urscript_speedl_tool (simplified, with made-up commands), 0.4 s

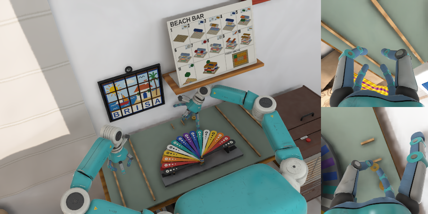R 26 1012 1086, -52 85 -5, 59 40 70, 14, tips 0 -13 123, 90 0 113, 0 15 123, -94 0 111. L -280 976 760, 0 100 0, 94 0 34, 45, tips 0 29 123, 30 0 123, 0 -29 123, -29 0 123. Base. Camera 1061, -7 64 76, 99 11 0

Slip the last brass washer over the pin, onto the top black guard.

right: speedl(in_tool([-0.010, -0.006, -0.074, 0.46, 0.45, -0.15]), a=5)
right: rq_move(255)
right: set_thumb([0.000, 0.000, 0.000])
right: set_index([0.000, 0.000, 0.000])
right: set_middle([0.000, 0.000, 0.000])
right: set_ring([0.000, 0.000, 0.000])
left: speedl(in_tool([0.000, 0.000, 0.000, 0.00, 0.00, 0.00]), a=5)
left: rq_move(164)
left: set_thumb([0.000, 0.000, 0.000])
left: set_index([0.000, 0.000, 0.000])
left: set_middle([0.000, 0.000, 0.000])
left: set_ring([0.000, 0.000, 0.000])
set_base([0.000, 0.000, 0.000])
